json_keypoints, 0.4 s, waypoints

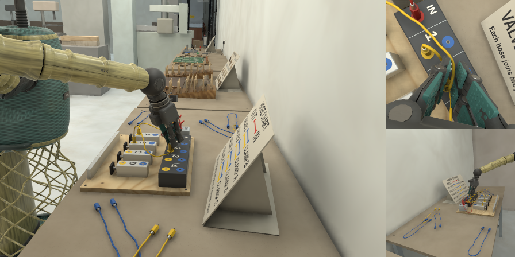R 700 -356 105, 29 27 -92, 68 -73 0, 12. Base. Camera 747 -1374 501, 2 94 -33, 100 -1 3
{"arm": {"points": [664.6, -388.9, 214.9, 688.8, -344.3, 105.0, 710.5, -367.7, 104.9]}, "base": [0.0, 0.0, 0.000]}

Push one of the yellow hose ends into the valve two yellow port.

{"arm": {"points": [665.1, -388.2, 226.4, 691.1, -345.5, 116.4, 709.5, -365.4, 116.4]}, "base": [0.1, 0.0, 0.000]}
